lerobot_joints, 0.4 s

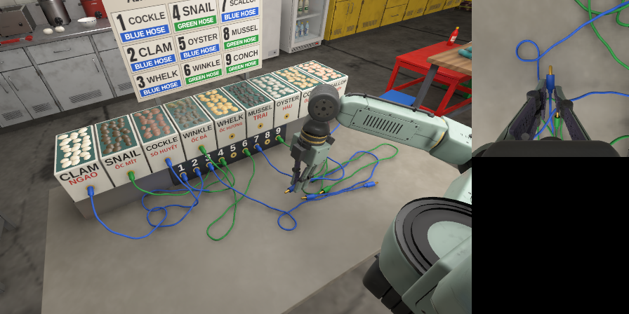R joints 83 87 -77 128 103 -96 -48, 573 -89 67, -1 17 -99, 100 7 0, 14. Torso joints 621. Base. Camera 213 266 608, 68 -31 -67, -47 -88 -6
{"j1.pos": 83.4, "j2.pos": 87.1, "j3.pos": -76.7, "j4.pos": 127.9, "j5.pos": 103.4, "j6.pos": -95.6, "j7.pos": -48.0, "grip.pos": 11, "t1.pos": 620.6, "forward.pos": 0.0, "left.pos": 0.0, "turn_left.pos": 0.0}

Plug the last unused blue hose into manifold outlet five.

{"j1.pos": 82.3, "j2.pos": 88.0, "j3.pos": -75.9, "j4.pos": 126.8, "j5.pos": 103.9, "j6.pos": -94.8, "j7.pos": -40.8, "grip.pos": 0, "t1.pos": 620.7, "forward.pos": -0.1, "left.pos": 0.0, "turn_left.pos": 0.0}
